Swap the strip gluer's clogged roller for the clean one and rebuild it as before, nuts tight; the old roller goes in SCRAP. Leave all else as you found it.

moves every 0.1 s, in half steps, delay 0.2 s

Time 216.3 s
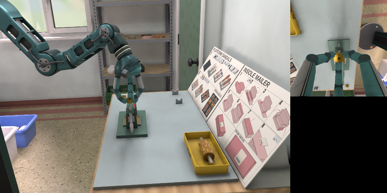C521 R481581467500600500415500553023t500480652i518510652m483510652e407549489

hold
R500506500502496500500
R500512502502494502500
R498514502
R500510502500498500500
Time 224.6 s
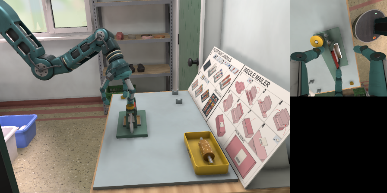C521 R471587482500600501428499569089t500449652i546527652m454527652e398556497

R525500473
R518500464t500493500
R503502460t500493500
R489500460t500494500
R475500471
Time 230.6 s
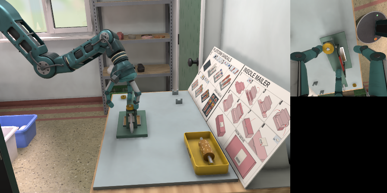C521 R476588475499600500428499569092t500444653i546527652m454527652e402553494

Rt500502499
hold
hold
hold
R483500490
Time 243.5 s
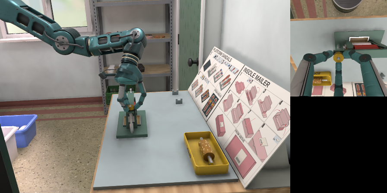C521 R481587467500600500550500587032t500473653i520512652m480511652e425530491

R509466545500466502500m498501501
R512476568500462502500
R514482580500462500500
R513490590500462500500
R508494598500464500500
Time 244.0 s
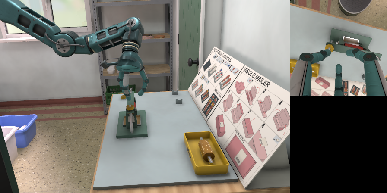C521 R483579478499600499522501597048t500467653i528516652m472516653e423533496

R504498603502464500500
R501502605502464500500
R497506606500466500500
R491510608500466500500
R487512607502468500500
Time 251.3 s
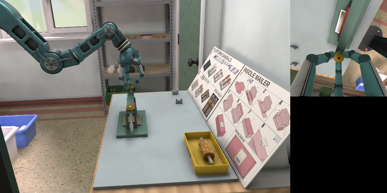C521 R480583514500600501401500517023t500480652i518511652m483510653e403552507

hold
hold
R500504500
R502502500
hold
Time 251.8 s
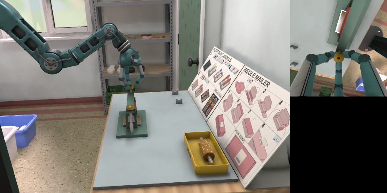C521 R480584514501600501401501517023t500480652i518510652m484510652e402553507

R500504502
R498504504500498500500
R496502502
hold
R496504498
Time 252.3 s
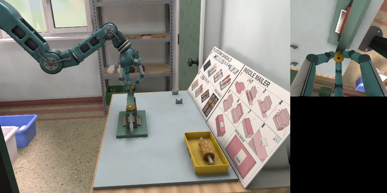C521 R480584514501600501401501516023t500480652i518510652m484509652e402553507

R498504496500502502500t500508497i491494496m510494495
Rt500509496i490494495m511493494
R502500496i490493495m511493494
R504498498i490493495m511493494
R504498500i490493495m511493494
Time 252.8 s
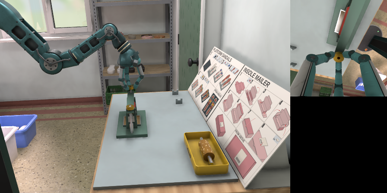C521 R479584513500600500401500517023t500480652i518510652m484509652e402553507

R504498502
R502500502
R500502502
hold
hold
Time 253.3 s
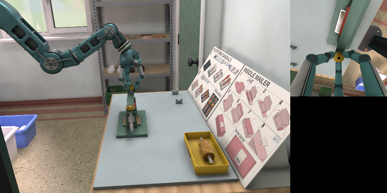C521 R480584514500600500401500517023t500480652i518511652m484509652e403552507

hold
R500504500
R500508500
R500512500
R500512500
hold
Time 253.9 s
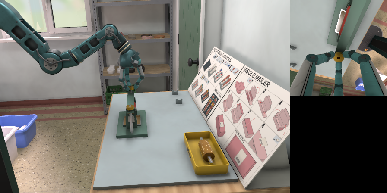C521 R480585514500600500401500517023t500480652i518511652m484509652e402553507

R502502500500506498500
R502500500500534500500
R502500502500568500500
R504500500500586500500i490493495m510493495
R504500500500590500500i490493495m510493495
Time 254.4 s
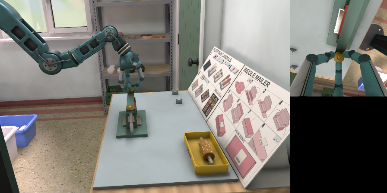C521 R479587514500600501404500526023t500480652i518511652m484509652e402553507

R502500500500590500500i490493495m510493495
R502500500500590500500i490492495m510493495
R502500500500590502500i490492495m510493495
R502500500500584502500i490492495m510493495
R502500500498552500500i490492495m510493495
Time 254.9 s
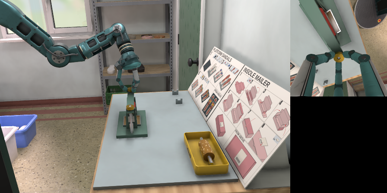C521 R480587513501600501451500587023t500480652i518511652m484509652e409546513

R502500500500520500500i490492495m510493495
R502498500500504500500i490492495m510493495
R502500500i490492495m510493495
Ri490492495m510493495
Rt500506497i492494496m508495496
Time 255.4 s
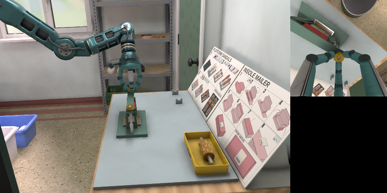C521 R480587513500600500489500599023t500480652i518511652m484509652e415540515

Rt500502499i497498499m503498499
Rt500499500i501500500m499500500
Rt500499500i501501500m499501500
R500500500500498500500t500498500i502501500m498501500
R498500500500486500500t500498500i502501500m498501500
R494502499500472500500t500495500i504503500m494504500
R494502501500464500500t500489500i509505500m489506500
R496500502500464500500t500485500i513507500m485509500
R498500504500464500500t500482500i515509500m483510500
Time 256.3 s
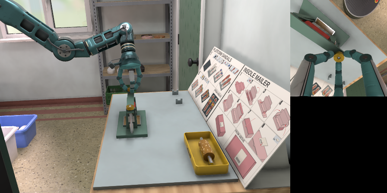C521 R480587513500600500479500598031t500476652i522513653m481511652e413542514

R498500504500464500500t500481500i516509500m483510500
R498500504500464500500t500484500i514508500m485508500
R496500503500464500500
R494500503500464500500
R491500505500464500500
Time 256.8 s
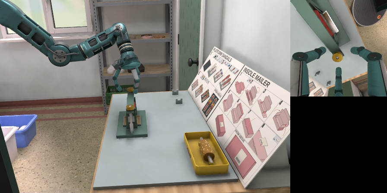C521 R479587514500600500449500586080t500451652i541524653m459524653e408547513

R489500505500466500500
R487502505500466500500
R487502505500464500500
R488500503500464500500
R486500500500464500500
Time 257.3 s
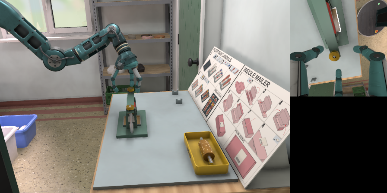C521 R477587515500600500424500565090t500446652i546527653m454527653e403551512

R484500500500466500500
R483500504502480500500
R483500504
R480502496500500500500
R476502485
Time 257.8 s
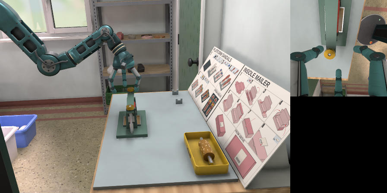C521 R473587516500600500409500541090t500446652i546527653m454527653e398555509

R469500486
R466500496t500503500
R467500510t500504500
R471500523t500505500
R482500534
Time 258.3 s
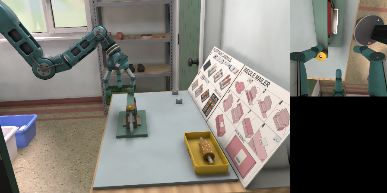C521 R467587514501600500409501541092t500443652i546527653m454527653e392558508

R495500542t500505500
R513500542
R528500534
R537500514t500498501
R536500498
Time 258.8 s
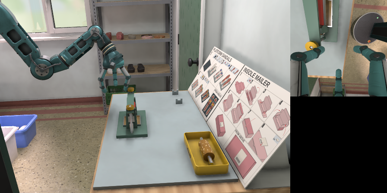C521 R463587521500600500409500541088t500450652i546527653m454527653e390559511

R532500484t500495501
R525500473t500492500
R516500466t500491500
R503500456t500492500
R487500460t500496500
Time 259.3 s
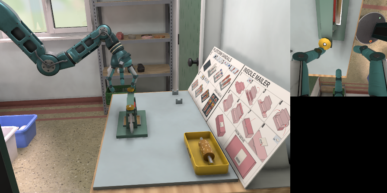C521 R471587522500600500408500540087t500451653i546527653m454527653e396556512

R475500471t500500499
R471500486500500500500t500502500
R468500498t500503500
R470500513t500503500
R473502523t500505500
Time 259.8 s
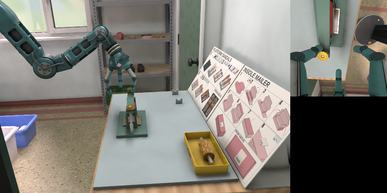C521 R468587514500600500409500540093t500443652i546527653m454527653e393558508

R482500534t500506500
R493500541t500506500
R513500546t500505500
R527502540
R524502521t500498500
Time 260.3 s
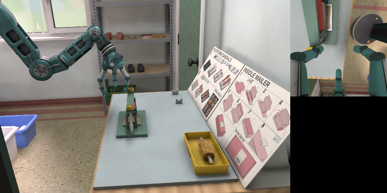C521 R462587518500600500409500542089t500448653i546527653m454527653e390559510

hold
R500498496t500497500
Rt500496500
hold
R507498495t500495500
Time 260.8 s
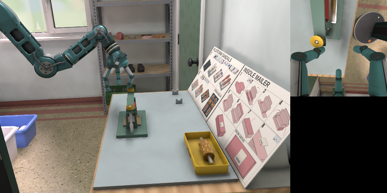C521 R466588524500600500408500540088t500450652i546527653m454527653e392558512

R523500493
R531500490t500495500
R533500480t500493500
R524500469t500492500
R513500461
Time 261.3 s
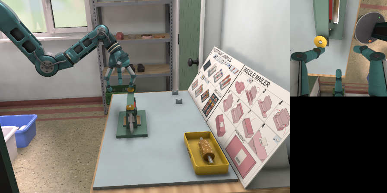C521 R468587523500600500408500540088t500450652i546527653m454527653e395556512

R497500461
R484500470t500501500
R474500481t500503500
R469500492t500504500
R469502502
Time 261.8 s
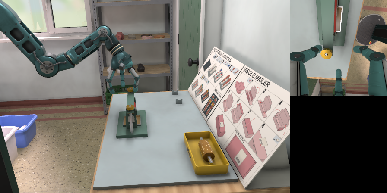C521 R470588515500600500408500540093t500442652i546527653m454527653e395557509

R470502515t500505500
R475500527t500506500
R483500538t500507500
R501500544t500507500
R521500545
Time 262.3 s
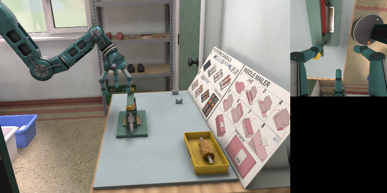C521 R463588515500600500409500542093t500443652i546527653m454527653e390560508

R534500532
R537502513t500498501
R533500492t500496501
R529498479t500496500
R520498470t500493500
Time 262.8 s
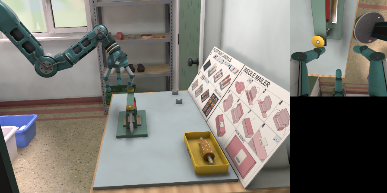C521 R467588524500600500409500541087t500451652i546527653m454527653e394557512

R511500461t500492500
R497502457t500494500
R482500464
R473500477
R467500490t500502500
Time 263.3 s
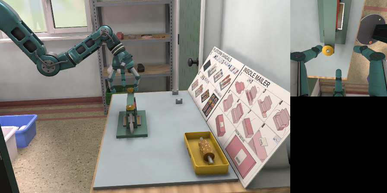C521 R472588517500600500408500540092t500444653i546527653m454527653e396556509

R467500504t500503500
R470500517
R478500519t500505500
R488500517t500506500
hold
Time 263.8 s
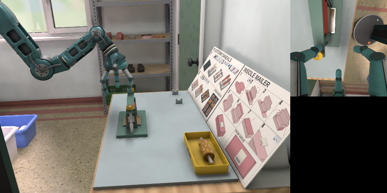C521 R464588514500600500409500541093t500442653i546527653m454527653e390559508

Rt500503500
hold
hold
R500500514
R500500530
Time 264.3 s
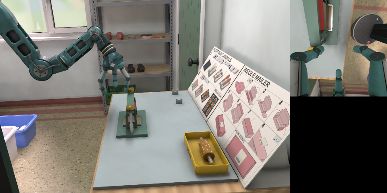C521 R462588516500600500409500541089t500448653i546527653m454527653e389560508

R512500538t500499500
R524500535t500497500
R534502520
R538500503t500495500
R536500486t500493500
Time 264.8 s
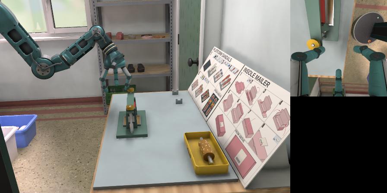C521 R464588522500600500409500541088t500450653i546527653m454527653e391558511

R529500475t500492500
R518500466t500492500
R507500461t500494500
R490500463
R479500471t500501500
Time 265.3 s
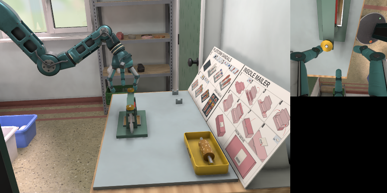C521 R472588520500600500408500540092t500444652i546527653m454527653e397556511

R472500484t500503500
R468500494t500504500
R469500508t500504500
R470502518t500506500
R478500532
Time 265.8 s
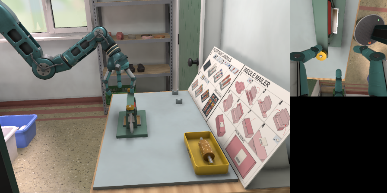C521 R467588514500600500409500541093t500442652i546527653m454527653e392558508

R489500541t500507500
R509500543
R526500537
R536502520t500498500
R538500503
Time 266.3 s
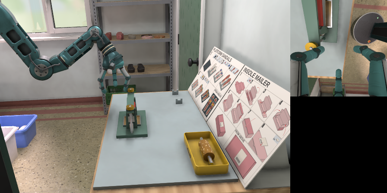C521 R462588520500600500409500541088t500449652i546527653m454527653e390559510

R532500486t500496500
R527498475t500494501
R520500466t500493501
R514500455t500492501
R506502465t500496500
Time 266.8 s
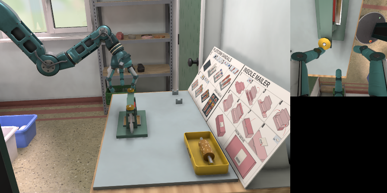C521 R471588522500600500408500540088t500451652i546527653m454527653e396556512

Rt500499500
R500500498t500502500
hold
hold
hold
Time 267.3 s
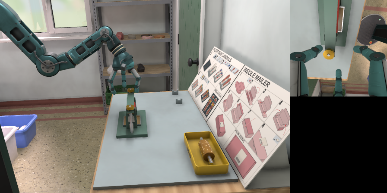C521 R473588516500600500409500540092t500443653i546527653m454527653e397556509

R498498500
R494498501
R483498494
R473500489
R467500490t500501499
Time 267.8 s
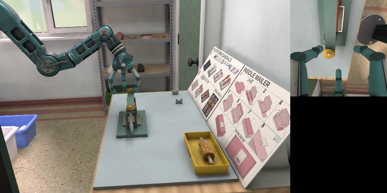C521 R472588516500600500409500540091t500445653i546527653m454527653e397556509

R464502498t500503499
R467500510t500505499
R469500522t500507500
R480500536t500508500
R495500544t500507500
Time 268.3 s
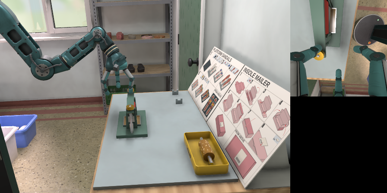C521 R465588514500600500409500541094t500441652i546527653m454527653e391559508

R515500546t500505500
R530500534t500501500
R535500514t500498500
R534500498t500495500
R530498486
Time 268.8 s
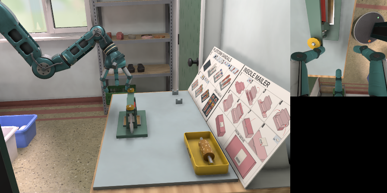C521 R465588523500600500409500541087t500451652i546527653m454527653e392558511

R525498475t500494501
R520500464t500493501
R513502457t500494500
R506502468
Rt500501500
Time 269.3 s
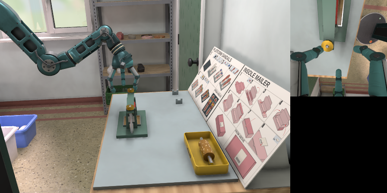C521 R472588520500600500408500540091t500446653i546527653m454527653e397555511

Rt500502500
hold
R502500502
Rt500501500
R502500498500498500500t500503500i498499500m502499500
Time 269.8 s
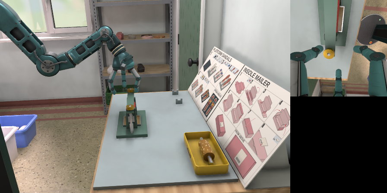C521 R473588516500600500409500540091t500445653i546527653m454527653e397556509

R504498497500492500500t500508500i493496500m507496500
R511498493500486500500t500512500i490494500m510494500
R515500494500482500500t500512500i490494500m510494500
R517500494500480500500t500512500i489494500m510494500
R517500494500480500500t500512500i489494500m511494500
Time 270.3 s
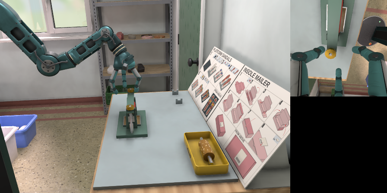C521 R474588515500600500407500536079t500452653i541524653m459524653e398555509

R517500492500482498500t500512500i489494500m511494500
R515500492500482498500t500505499i494496498m506497498
R513498494500482500500t500518493i477487489m523487490
R508498497500488500500t500503500i497498500m503498500
Rt500513496i485491494m515491494
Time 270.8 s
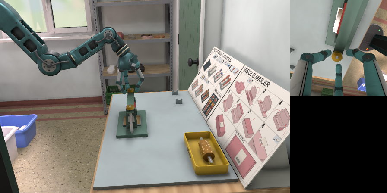C521 R478588514501600500402501519045t500470653i527515653m473516652e400554507

Rt500516493i479488488m519489489
Rt500496502i505503503m495503503
Rt500492503i508504503m491505504
R502500500t500491504i509505504m490506505
Rt500495502m494504502
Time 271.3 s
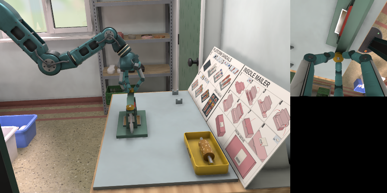C521 R479588513500600500401500514024t500479650i518510650m483510649e401554506

Rt500499500i501500500m499501500
Rt500507499i494497499m506496499
R500500500500500502500m506497499
hold
Rt500505500i496497500m505497500
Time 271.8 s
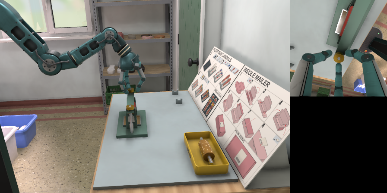C521 R480588513501600500401501514039t500472653i524514653m476514653e401554506

Rt500505500i496498500
Ri501500500m504498500
R500500500500520500500t500502499i497498499m503499499
R500500502500558500500t500506497i491495496m508495496
R498500502500590500500t500508496i487493494m511494494
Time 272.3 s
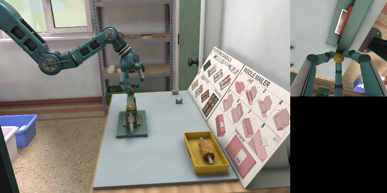C521 R480588513500600500401500514026t500480653i520511653m482511653e401553506

R500500500500600500500t500509496
R500500500500600500500t500510495i488493494m511494494
R500500500498602500500t500511495i487492494m512493494
R500498500498580500500t500512495i486492493m514492493
R500498500500540500500t500512495
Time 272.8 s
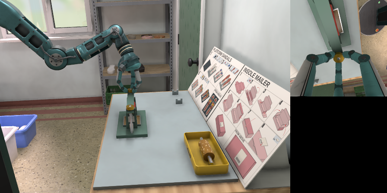C521 R480588513500600501435499576024t500480652i518510652m483510652e407549512

Rt500510495i489493494m511493494
R500498500500500500500t500509497i491494496m508495496
Ri491494496
Ri491494496m509494496
Rt500515493i483489491m516490491
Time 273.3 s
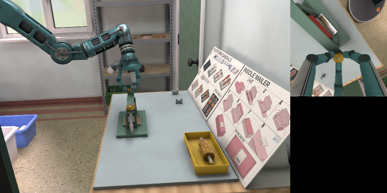C521 R480588513500600500466500594023t500480652i518510652m483510652e411544514

R500500500500502500500t500523487i473484482m526484482
R500500500500514500500t500525485i471482479m528483479
R500498500500534500500i471482480m528483480
R500498500500550500500i472483480
R500498500500556500500i472483481
R500498500500544500500i472483481m527483481
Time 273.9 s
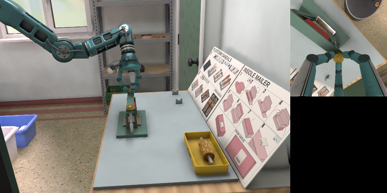C521 R480588513500600500481500598022t500481652i517510652m484509651e413543514

R498498500500522500500
Ri472483480m527483480
Ri472482480m527483480
Ri472482481m527483481
Ri472482481m527483481
Ri473482481m527483481
R498496502t500525486i473482481m527483481
